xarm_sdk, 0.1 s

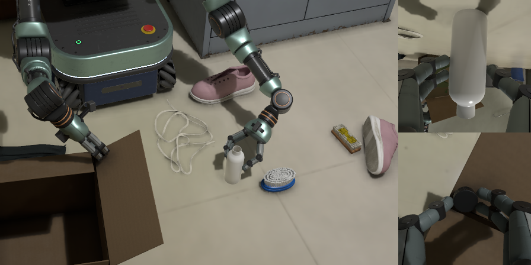R 652 -196 299, 8 50 -86, 92 30 26, 31, tips 0 -24 145, 12 25 146, -12 23 146. L 633 248 80, 39 -78 -49, 89 45 0, 52, tips 0 40 145, 12 -29 147, -12 -29 146. Camera 1808 -464 1641, -62 30 -73, 36 93 8
right.set_servo_cartesian([651.6, -196.3, 299.4, 163.1, -25.6, 115.6])
right.set_gripper_position(212)
right.move_thumb(0.0, -24.4, 144.8)
right.move_index(11.5, 24.9, 146.1)
right.move_middle(-11.5, 23.3, 146.1)
left.set_servo_cartesian([633.1, 248.0, 80.5, -179.7, 60.7, 116.9])
left.set_gripper_position(350)
left.move_thumb(0.0, 39.9, 145.3)
left.move_index(11.5, -28.8, 146.7)
left.move_middle(-11.5, -29.5, 145.9)

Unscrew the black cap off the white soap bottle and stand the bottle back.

right.set_servo_cartesian([649.5, -206.9, 322.3, 159.4, -25.0, 117.2])
right.set_gripper_position(320)
right.move_thumb(0.0, -32.7, 144.8)
right.move_index(11.5, 31.6, 146.1)
right.move_middle(-11.5, 31.5, 146.1)
left.set_servo_cartesian([620.7, 272.1, 87.4, -179.7, 60.8, 116.9])
left.set_gripper_position(591)
left.move_thumb(0.0, 57.1, 145.3)
left.move_index(11.5, -50.7, 146.7)
left.move_middle(-11.5, -51.4, 146.9)
